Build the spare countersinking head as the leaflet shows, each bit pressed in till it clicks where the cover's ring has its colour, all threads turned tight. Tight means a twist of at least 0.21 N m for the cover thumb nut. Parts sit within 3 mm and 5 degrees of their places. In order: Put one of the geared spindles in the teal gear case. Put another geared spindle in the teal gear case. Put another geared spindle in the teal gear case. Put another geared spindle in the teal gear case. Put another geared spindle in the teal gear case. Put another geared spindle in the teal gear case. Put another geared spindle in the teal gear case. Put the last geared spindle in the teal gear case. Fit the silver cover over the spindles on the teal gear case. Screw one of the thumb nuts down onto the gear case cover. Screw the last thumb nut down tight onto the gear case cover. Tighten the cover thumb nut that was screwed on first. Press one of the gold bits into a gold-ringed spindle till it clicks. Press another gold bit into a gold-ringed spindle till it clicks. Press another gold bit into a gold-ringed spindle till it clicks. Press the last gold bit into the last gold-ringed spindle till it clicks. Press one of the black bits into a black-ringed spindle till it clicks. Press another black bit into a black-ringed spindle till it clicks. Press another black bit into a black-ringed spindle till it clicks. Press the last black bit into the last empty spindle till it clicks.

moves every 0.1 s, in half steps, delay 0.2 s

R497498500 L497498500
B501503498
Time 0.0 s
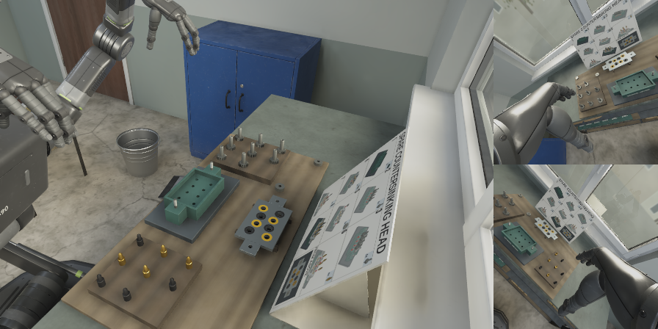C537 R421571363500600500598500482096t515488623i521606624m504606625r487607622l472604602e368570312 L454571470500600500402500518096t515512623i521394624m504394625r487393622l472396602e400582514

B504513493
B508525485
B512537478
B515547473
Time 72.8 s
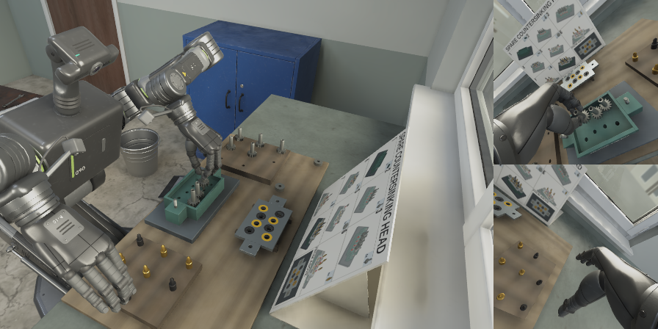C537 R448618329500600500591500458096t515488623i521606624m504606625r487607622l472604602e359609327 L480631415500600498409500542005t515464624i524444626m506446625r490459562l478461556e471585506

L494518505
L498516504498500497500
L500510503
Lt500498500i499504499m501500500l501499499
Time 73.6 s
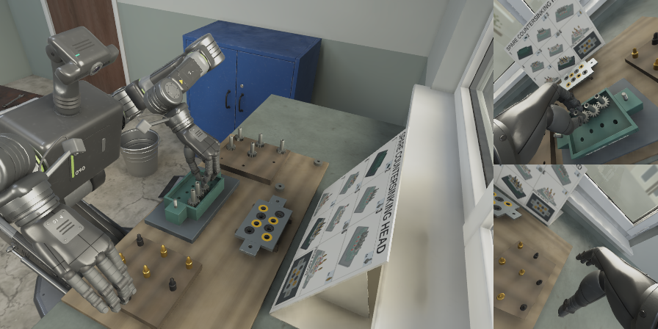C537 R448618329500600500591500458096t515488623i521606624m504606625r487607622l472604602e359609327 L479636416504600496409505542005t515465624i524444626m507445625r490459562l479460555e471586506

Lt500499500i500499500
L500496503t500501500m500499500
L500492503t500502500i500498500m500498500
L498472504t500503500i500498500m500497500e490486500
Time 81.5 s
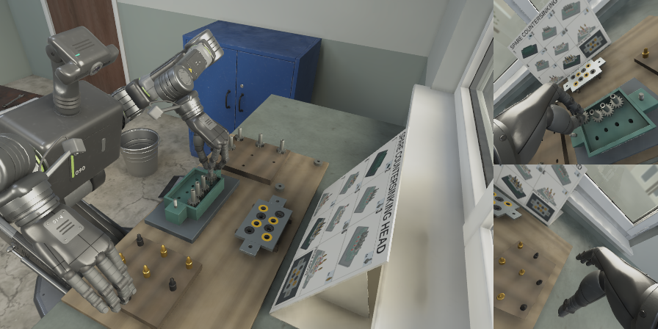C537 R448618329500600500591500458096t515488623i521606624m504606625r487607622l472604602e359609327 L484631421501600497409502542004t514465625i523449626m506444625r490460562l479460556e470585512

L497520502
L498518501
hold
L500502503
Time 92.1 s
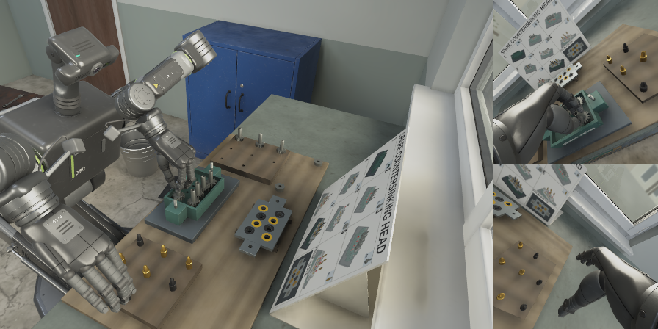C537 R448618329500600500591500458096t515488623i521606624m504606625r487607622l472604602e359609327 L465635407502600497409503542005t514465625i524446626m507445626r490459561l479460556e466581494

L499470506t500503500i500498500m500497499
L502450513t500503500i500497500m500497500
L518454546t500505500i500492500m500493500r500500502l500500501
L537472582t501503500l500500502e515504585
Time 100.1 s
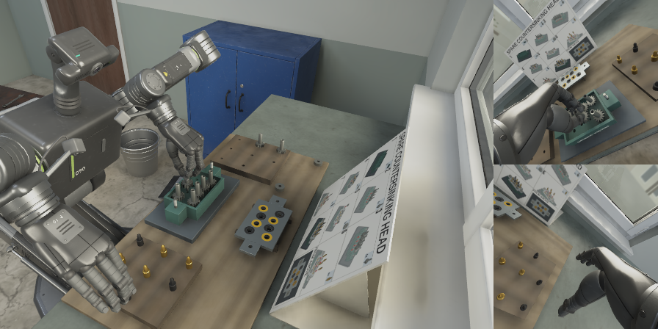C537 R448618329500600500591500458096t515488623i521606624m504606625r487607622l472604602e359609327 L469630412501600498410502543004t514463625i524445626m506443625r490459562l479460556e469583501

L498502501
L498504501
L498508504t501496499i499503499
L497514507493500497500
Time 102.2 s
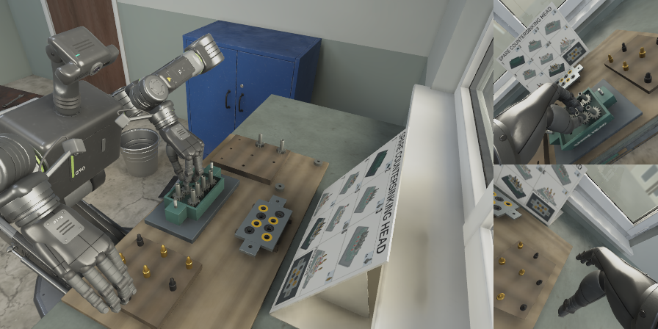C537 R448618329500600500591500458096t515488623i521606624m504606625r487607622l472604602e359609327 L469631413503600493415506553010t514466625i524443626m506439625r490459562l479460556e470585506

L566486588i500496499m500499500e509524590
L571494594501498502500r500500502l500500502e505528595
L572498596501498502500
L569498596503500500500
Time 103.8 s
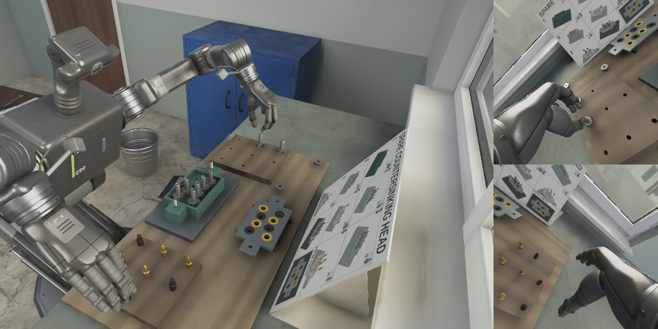C537 R448617329500600500591500458096t515488623i521606624m504606625r487607622l472604602e359609327 L518635479500600500415500552020t515471625i524436625m506436625r490460566l478461560e464611558

L498526501
hold
hold
hold
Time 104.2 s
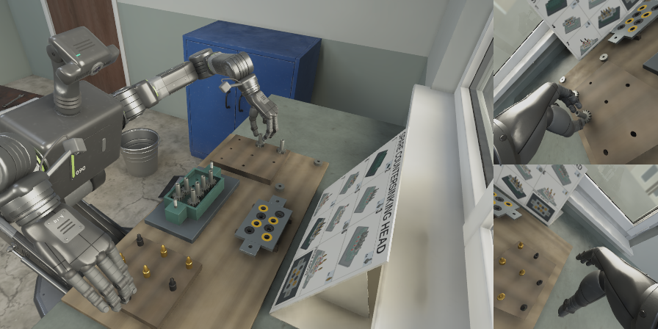C537 R448617329500600500591500458096t515488623i521606624m504606625r487607622l472604602e359609327 L518640479500600500414500552020t515471625i524436625m506436625r490460566l478461560e464614560

hold
hold
L499498498
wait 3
Lt500493499i500504500m500505500
L497500500
Lt500494500i500504500m500505500
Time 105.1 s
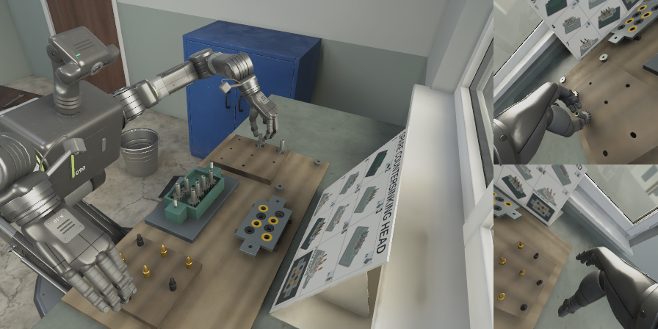C537 R448617329500600500591500458096t515488623i521606624m504606625r487607622l472604602e359609327 L519640479500600500414500552019t515471625i524436625m506436625r490460566l478461560e464614560

Lt500496500i500504500m500505500
Lt500496500i500504500m500505500
Lt500495500i500504500m500505500
Lt500499500i499501500m500501500
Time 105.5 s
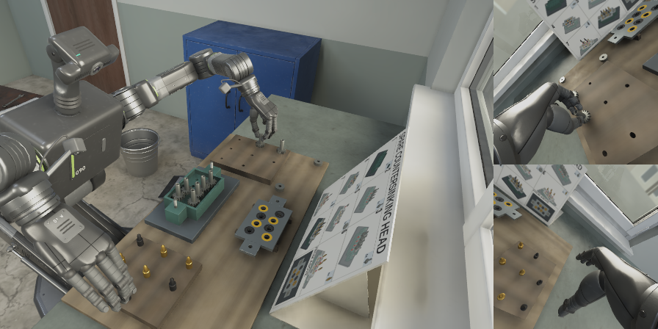C537 R448617329500600500591500458096t515488623i521606624m504606625r487607622l472604602e359609327 L518641479500600500414500552007t515464625i524442625m506443625r490460566l478461560e464614560

Lt500496498i499501499m500501499r500500499l501500499
Lr500500498l501500498
L498496501t501494498i500503499m500503499r500500497l501500497
L498490501
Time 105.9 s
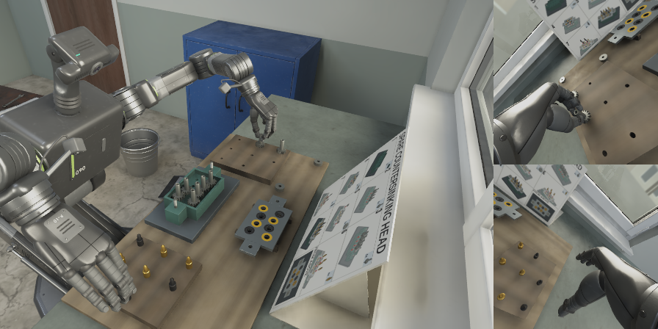C537 R448617329500600500591500458096t515488623i521606624m504606625r487607622l472604602e359609327 L518641479500600500414500552005t515463624i524442625m506445625r490460565l479461559e464614560

L498480501
L498462501i499504499r500499499l500499499
L497444500
L493422493e503464480
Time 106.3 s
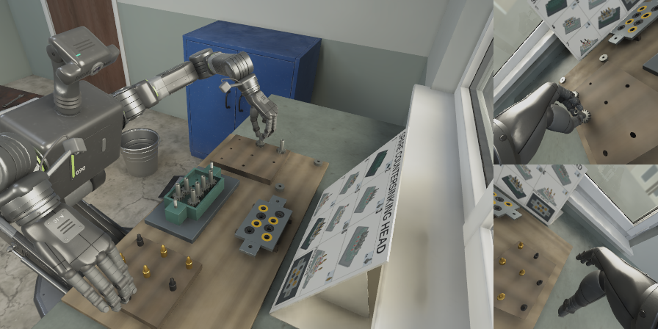C537 R449617329500600500591500458096t515488623i521606624m504606625r487607622l472604602e359609327 L519639479500600500414500552003t515462624i525442625m506447625r490460563l479461557e464613559

L484412485500498500500
L467416462499496498500
L448432439499494498500
L433458418
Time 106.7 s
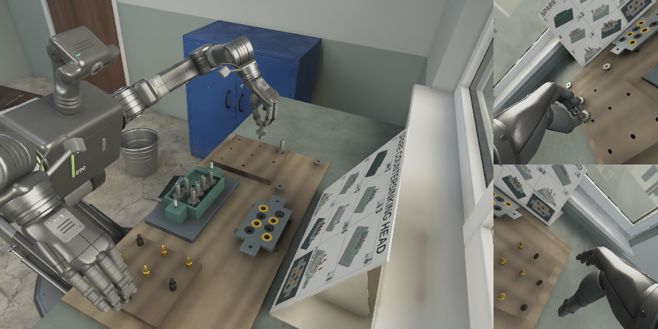C537 R448617329500600500591500458096t515488623i521606624m504606625r487607622l472604602e359609327 L517624477500600500414500551003t515462624i524442626m506447625r490459562l479460556e465606554

L427482410500496500500e511456447
L424494409e508456447
L425498411497496500500e509456437
L424498409497496500500e510458431
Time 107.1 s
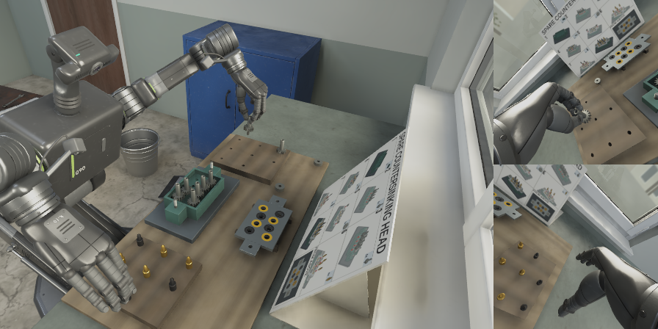C537 R448618329500600500591500458096t515488623i521606624m504606625r487607622l472604602e359609327 L503617458501600499412501548003t515462624i524442626m506447625r490459562l479460556e468597544

L424498409497496500500e506458424
L426496408e503458416
L426498408499496498500e499460410
L424498409e493460409
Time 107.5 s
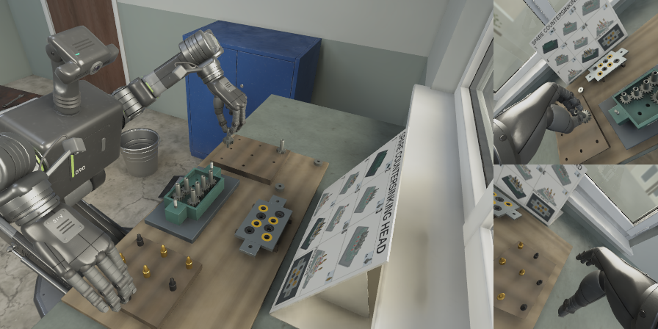C537 R448618329500600500591500458096t515488623i521606624m504606625r487607622l472604602e359609327 L490617442501600498411502546003t515462624i524442626m506447625r490459562l479460556e469588529

L424502412497496500500e489464407
L438524429e494480423
L456552450498496501500e502498442
L477562475e510510466
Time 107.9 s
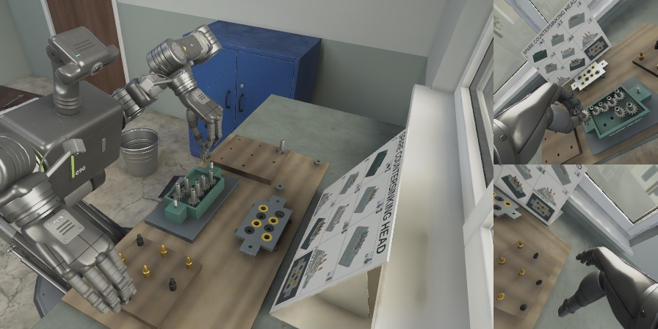C537 R448617329500600500591500458096t515488623i521606624m504606625r487607622l472604602e359609327 L476618424502600498410503544003t515462624i524442626m506447625r490459562l479460556e467581512

L491550491t500496499m501500500r500500499e510512483
L498528501
L500512503
L500500503
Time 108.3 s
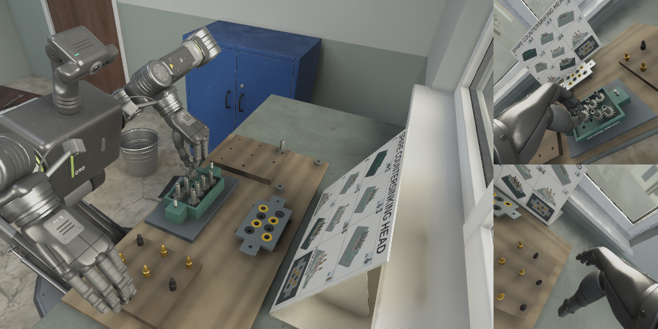C537 R449618329500600500591500458096t515488623i521606624m504606625r487607622l472604602e359609327 L472629418502600498409502542003t515462624i524442626m507447625r490459562l479460556e469583507

hold
hold
hold
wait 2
L498496504
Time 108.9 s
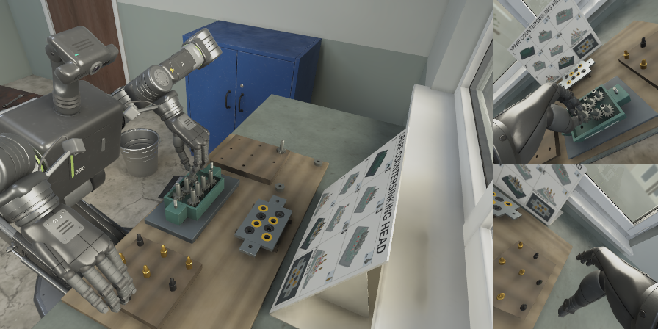C537 R448618329500600500591500458096t515488623i521606624m504606625r487607622l472604602e359609327 L472630418501600497410502543003t515462624i524442626m507446625r490459561l479460556e469583508

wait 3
L497496507500500493500
L497496510499500488500
L496498508
L497502507
L500502503
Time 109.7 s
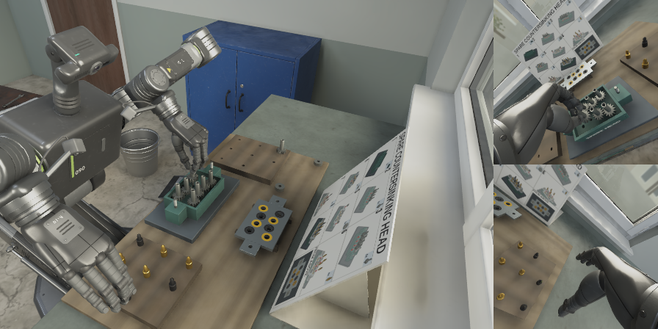C537 R448617329500600500591500458096t515488623i521606624m504606625r487607622l472604602e359609327 L472629419507600497410507543003t515462624i524442626m507446625r490459561l479460556e468582508

hold
hold
hold
L498500504
L498502504
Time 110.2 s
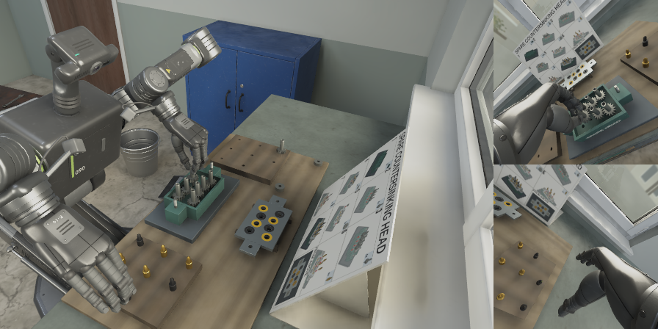C537 R448618329500600500591500458096t515488623i521606624m504606625r487607622l472604602e359609327 L472630419507600497410507543003t515462624i524442626m507446625r490459561l479460556e468583508

L498504504
L500506503
L498512501502500499500
L498516501
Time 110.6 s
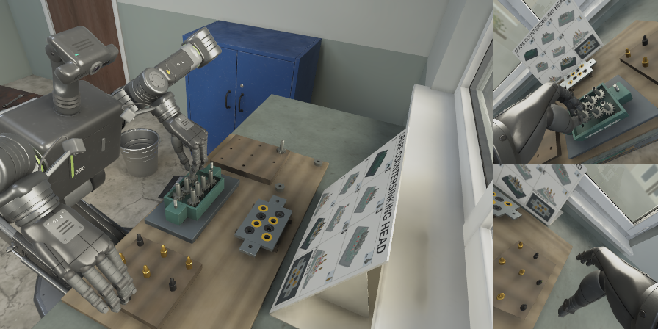C537 R448618329500600500591500458096t515488623i521606624m504606625r487607622l472604602e359609327 L471631419507600497410507543003t515462624i524442626m507446625r490459561l479460556e469583508

L497518502
L500518503
hold
hold
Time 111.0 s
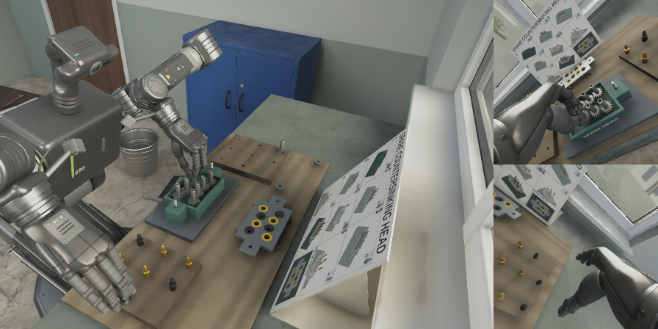C537 R448618329500600500591500458096t515488623i521606624m504606625r487607622l472604602e359609327 L471635419507600498410507543003t515462624i524442626m507446625r490459561l479460556e470584507

L498498504
hold
hold
Lt501498500i499502500
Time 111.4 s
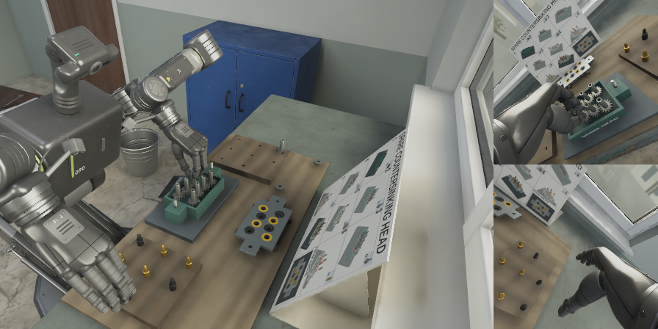C537 R448618329500600500591500458096t515488623i521606624m504606625r487607622l472604602e359609327 L471636419507600498410507543003t515462624i524442626m507446625r490459561l479460556e470584507

L500496503t500501500i500501500
Li500499500m500499500
L500492503t500502500i500498500m500498500
L500474503t500502500i500497500m500497500
L505454506t500503500i500497500m500496500
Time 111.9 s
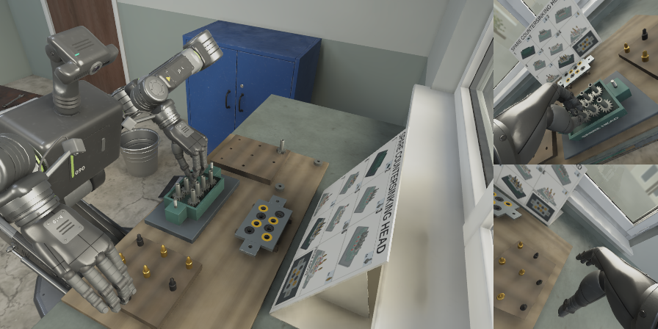C537 R448618329500600500591500458096t515488623i521606624m504606625r487607622l472604602e359609327 L471635419507600498410507543006t515464625i525441626m507446625r490459561l479460556e470584507

L532454527t500505500i500495499m500491500r500500502l500500501e496496535
L562468551501500502500t500505500i499497500l500500502e505512561
L582486569i499498500r500501503l500501503e514530577
L588494574500502503500r500500502e514538577
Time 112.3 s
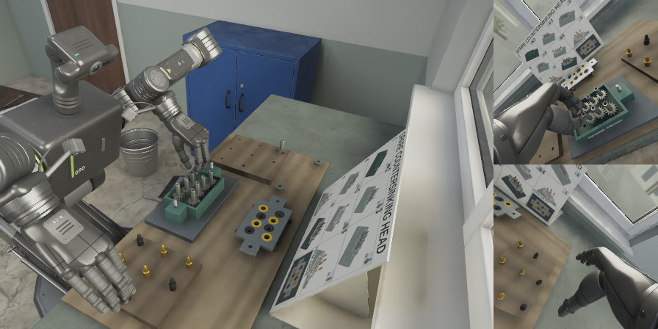C537 R448618329500600500591500458096t515488623i521606624m504606625r487607622l472604602e359609327 L475628422507600498410507543015t515468625i524437625m507439625r491459562l479460556e469584514

L588498574500502503500m499500500r500500502e511540576
L590498573501502502500l500500501e506538570
L590500573501502502500
L590500573501502502500
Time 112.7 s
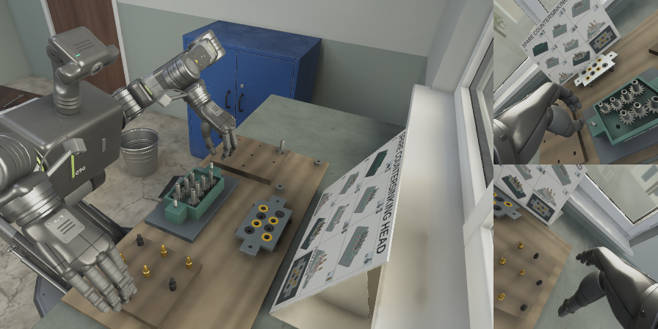C537 R449617329500600500591500458096t515488623i521606624m504606625r487607622l472604602e359609327 L492627436505600498410505544020t515470625i523436626m506436625r491460565l479461559e471591529

L590498573500502503500
L588498574
L588498574501500502500e496524535
L588500574501500502500r500500501
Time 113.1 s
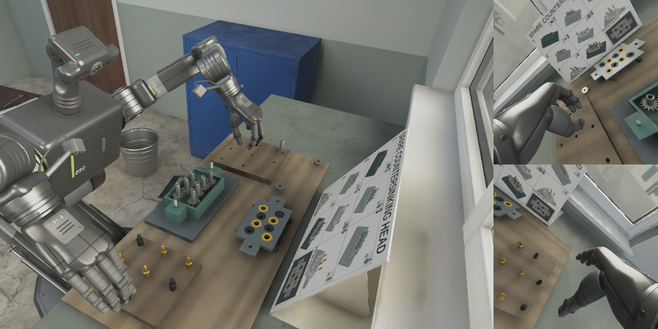C537 R448618329500600500591500458096t515488623i521606624m504606625r487607622l472604602e359609327 L510628450503600499411503545020t515470625i523436626m506436625r491460565l478461559e471599539

L590502573501502502500
L585510569501502502500
L566532553501502502500
L540552535
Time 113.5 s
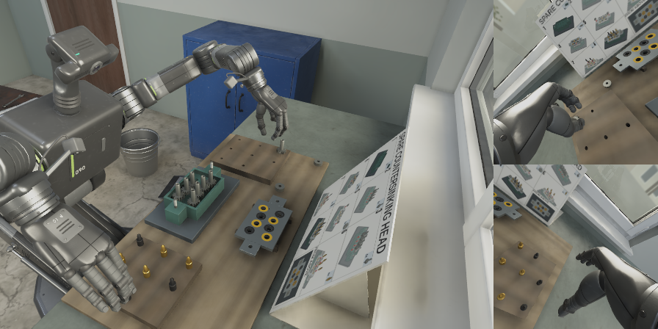C537 R448617329500600500591500458096t515488623i521606624m504606625r487607622l472604602e359609327 L528628465501600499411501546020t515470625i523436626m506436625r491460566l478461559e471604544

L517558517e503520510
L504544505500500500500
L498524501
hold
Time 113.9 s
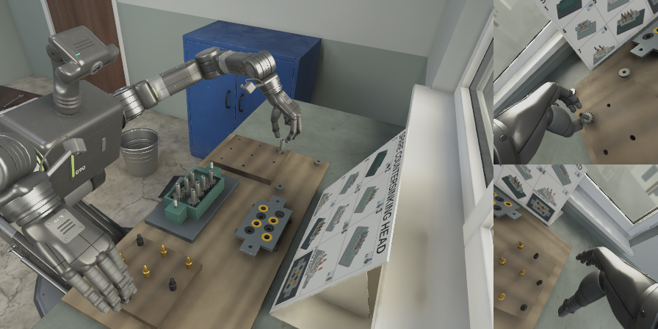C537 R449617329500600500591500458096t515488623i521606624m504606625r487607622l472604602e359608327 L536638471500600500411500546020t515470625i523436626m506436625r491460566l478461559e471608547

hold
hold
hold
hold
L497498500
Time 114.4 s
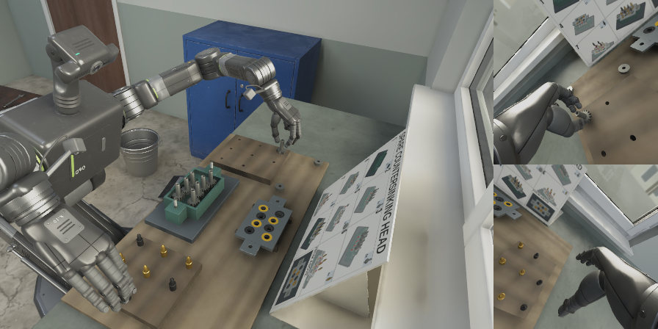C537 R448617329500600500591500458096t515488623i521606624m504606625r487607622l472604602e359609327 L535640471500600500411500546020t515470625i523436626m506436625r491460566l478461559e471609547

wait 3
Lt500497500i500504500m500503500
L497500500t500494500i500506500m500505500
Li500506500
Lt500495500i500507500m500505500
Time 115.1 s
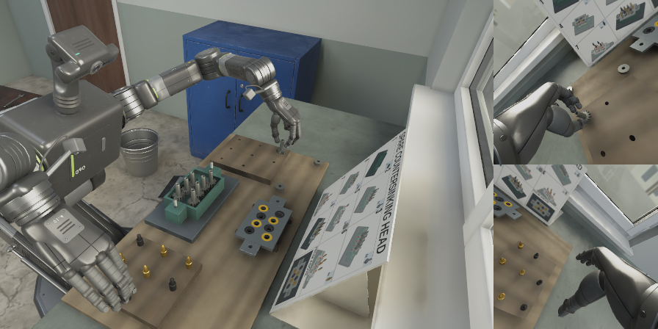C537 R448617329500600500591500458096t515488623i521606624m504606625r487607622l472604602e359609327 L535640471500600500411500546015t515468625i524439626m506438625r491460566l478461559e471609547

Lt500495500i500507500m500505500
Lt500495500i500507500m500505500
Lt500498499i500503499m500501500
Lt500495498i499503498m500501499r500500499l501500499
